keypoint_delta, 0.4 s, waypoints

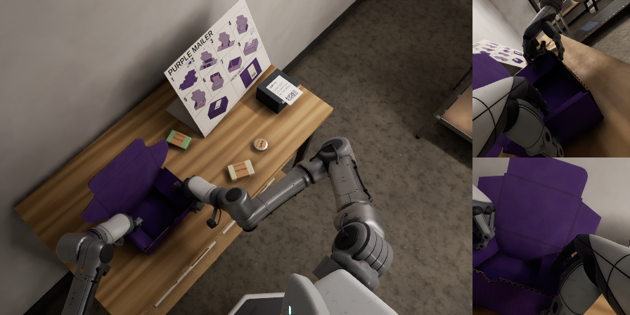R -146 1239 438, -46 89 -2, -65 -31 69, 46, tips 12 8 132, 16 94 134, 7 47 80, -11 43 71. L -307 1256 328, 3 100 8, -65 8 -76, 11, tips 16 -31 122, 18 -72 124, 7 -44 70, -11 -44 72. Base. Camera 1303, 2 90 43, 100 -2 0

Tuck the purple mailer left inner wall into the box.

R500507502496497502502501496t500500500i500497500m500500500r500500502 L502512510498498484484504467t501489497i501509497m501498508r500501499 B500500500
